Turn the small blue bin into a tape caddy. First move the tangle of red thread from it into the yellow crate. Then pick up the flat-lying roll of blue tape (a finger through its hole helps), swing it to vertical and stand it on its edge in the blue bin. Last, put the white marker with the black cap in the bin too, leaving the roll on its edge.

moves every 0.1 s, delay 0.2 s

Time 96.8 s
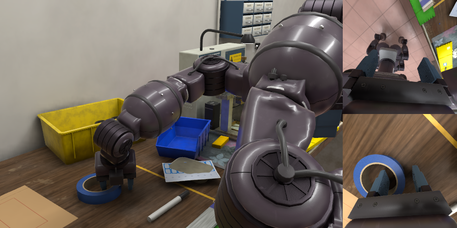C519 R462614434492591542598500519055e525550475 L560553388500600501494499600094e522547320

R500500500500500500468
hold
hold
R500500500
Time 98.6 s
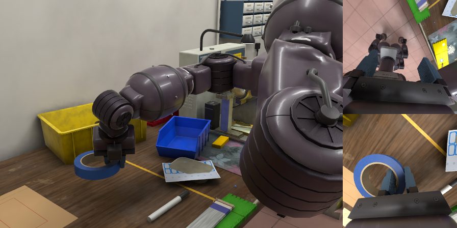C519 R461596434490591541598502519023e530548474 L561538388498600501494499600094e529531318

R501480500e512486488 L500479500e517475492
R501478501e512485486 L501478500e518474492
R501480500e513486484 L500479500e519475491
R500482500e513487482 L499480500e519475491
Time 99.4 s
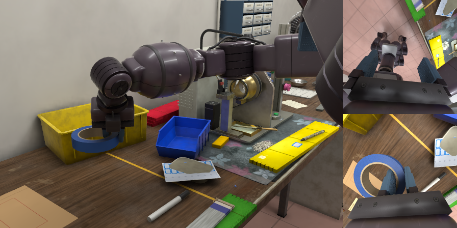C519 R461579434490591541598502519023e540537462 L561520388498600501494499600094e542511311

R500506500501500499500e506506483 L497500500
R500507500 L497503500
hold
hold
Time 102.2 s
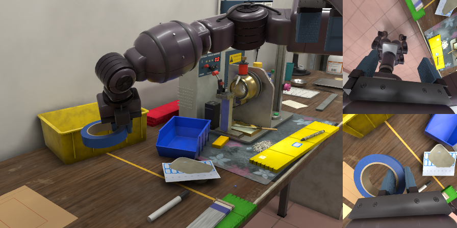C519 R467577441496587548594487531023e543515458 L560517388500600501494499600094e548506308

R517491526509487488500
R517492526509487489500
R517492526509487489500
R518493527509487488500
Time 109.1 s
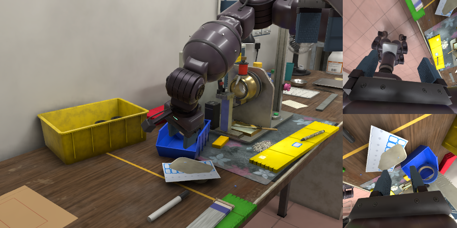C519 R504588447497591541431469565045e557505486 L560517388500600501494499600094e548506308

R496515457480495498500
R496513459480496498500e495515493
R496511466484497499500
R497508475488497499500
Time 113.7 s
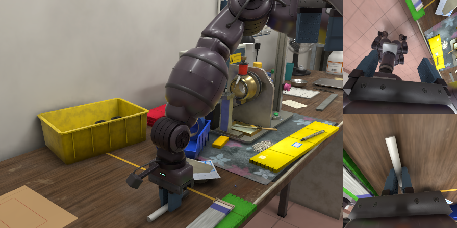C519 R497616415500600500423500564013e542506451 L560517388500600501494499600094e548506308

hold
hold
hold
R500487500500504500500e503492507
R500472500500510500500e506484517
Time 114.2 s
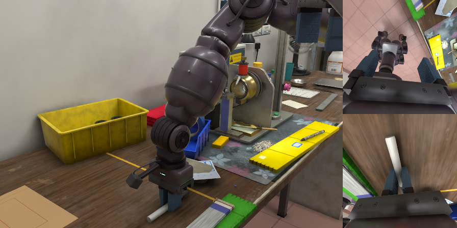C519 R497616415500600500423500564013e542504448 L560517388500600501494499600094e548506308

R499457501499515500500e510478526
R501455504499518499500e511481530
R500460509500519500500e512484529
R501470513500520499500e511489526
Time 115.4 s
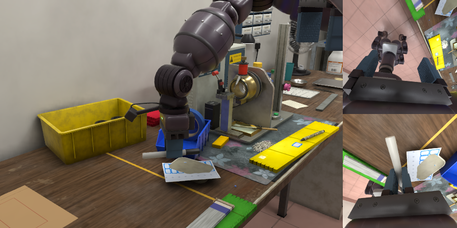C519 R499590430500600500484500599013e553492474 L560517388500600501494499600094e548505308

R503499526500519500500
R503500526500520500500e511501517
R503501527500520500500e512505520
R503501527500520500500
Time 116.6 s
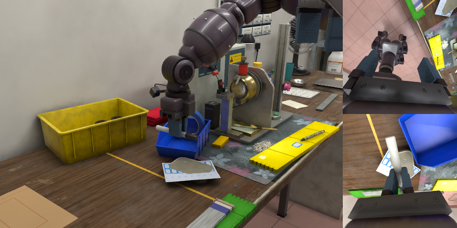C519 R502590462500600500563500578013e565494494 L560517388500600501494499600094e548506308

R503500526500520500500
R503499526500520500500
R503500526500519500500
R503501525500518499500
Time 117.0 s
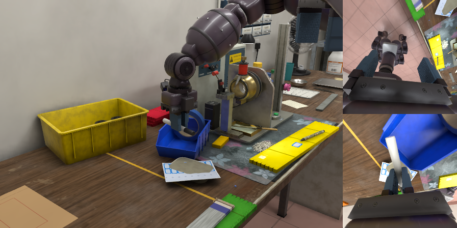C519 R503590473500600499582500558013e570495499 L560517388500600501494499600094e548506308

R502501520500515499500
R501500515500511500500
R501500508
R501500503500502500500
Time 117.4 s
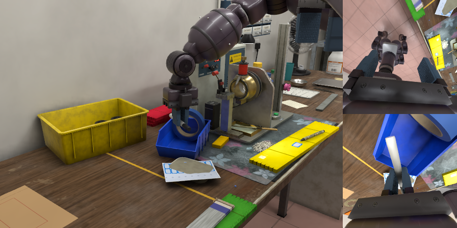C519 R504590482501600499593500537013e573496502 L560517388500600501494499600094e548506308

hold
hold
R502509505
R504519509
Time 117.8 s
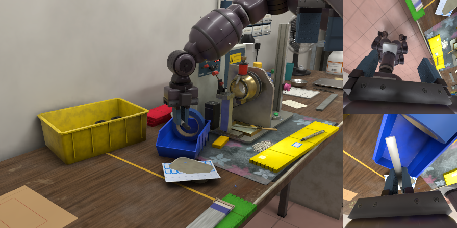C519 R504590484500600499594500534013e574496503 L560517388500600501494499600094e548506309

R505529510501500500500
R502532507
R502533504
R501531503
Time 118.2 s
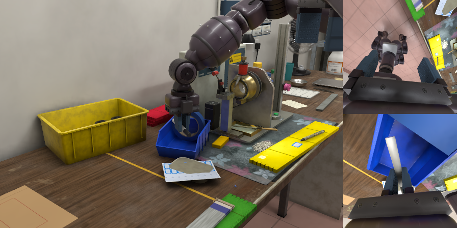C519 R506598487501600500594499534013e573499503 L560517388500600501494499600094e548506308

R501525502
R501519501
R500515502
R501514502
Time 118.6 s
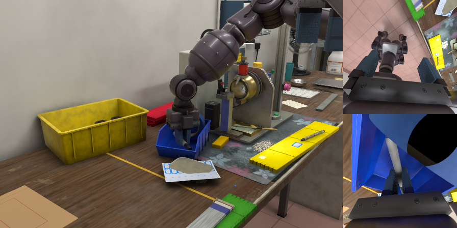C519 R506610488500600500594500534013e570506502 L560517388500600501494499600094e548506308

R500509501
hold
R500499500
hold
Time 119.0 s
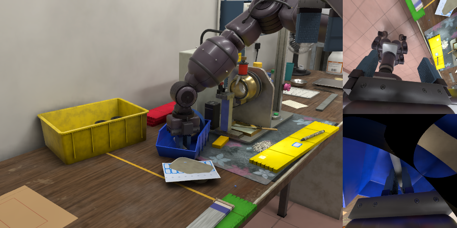C519 R506614488500600500594500534013e569509501 L560517388500600501494499600094e548506308

hold
R500501500500500500517
hold
hold
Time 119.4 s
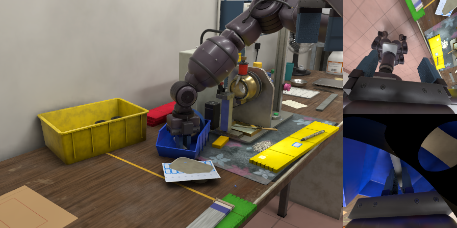C519 R506614488500600500594500534013e569509501 L560517388500600501494499600094e548506308

hold
hold
hold
R500492500
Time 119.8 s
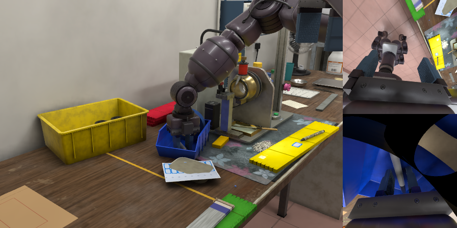C519 R506614488500600500594500534030e569509501 L560517388500600501494499600094e548506309

R500477499
R499462499
R500453498
R499449496500500500530e515474507
R497448491e513474504
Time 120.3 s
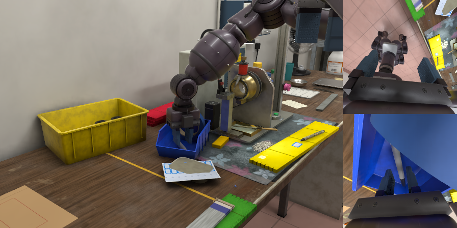C519 R506606488500600500594500534030e572505503 L560517388500600501494499600094e548506309

R494449483e507478500
R491453474e500482495
R489460471e496485492
R490469473
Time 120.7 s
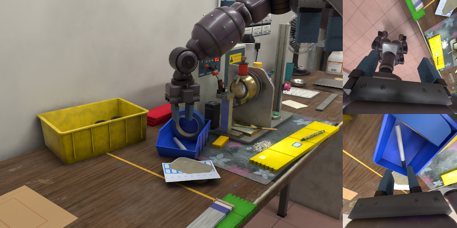C519 R505585484500600500594500534040e577495505 L560517388500600501494499600094e548506308

R495480483
hold
R499499498
hold
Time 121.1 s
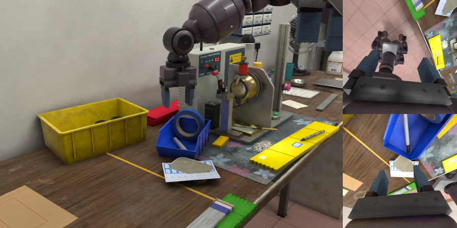C519 R502572474500600501594500534060e576490502 L560517388500600501494499600094e548506308

hold
hold
hold
R499501501
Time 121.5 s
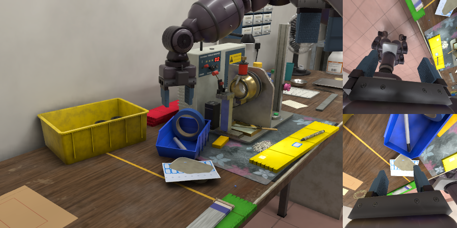C519 R501572474500600501594500534060e576490502 L560517388500600501494499600094e548506308

hold
hold
hold
hold
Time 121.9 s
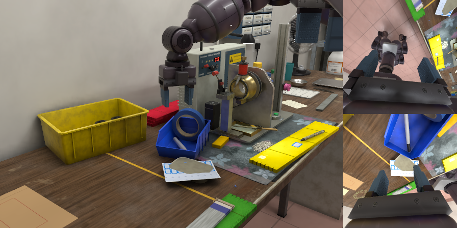C519 R501572474500600500594500534060e575490502 L560517388500600501494499600094e548506308

hold
hold
hold
hold
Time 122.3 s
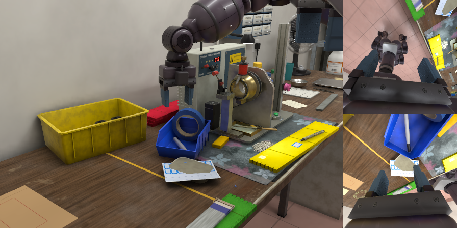C519 R501572474500600500594500534060e575490502 L560517388500600501494499600094e548506308

hold
hold
hold
hold
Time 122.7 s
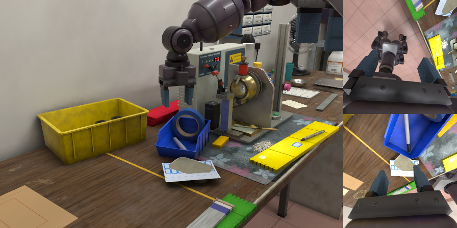C519 R501572474500600500594500534060e575490502 L560517388500600501494499600094e548506308

done
